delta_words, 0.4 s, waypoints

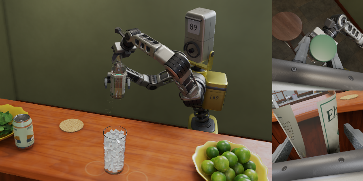R -60 659 1386, 7 8 -99, -100 0 -7, 110. L -66 505 1411, -36 74 58, 85 0 53, 33. Camera 1816, 3 44 90, 100 -6 0

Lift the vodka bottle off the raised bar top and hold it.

R right 1 near 2 tipaway 0 L right 1 up 3 tipaway 0 close 33
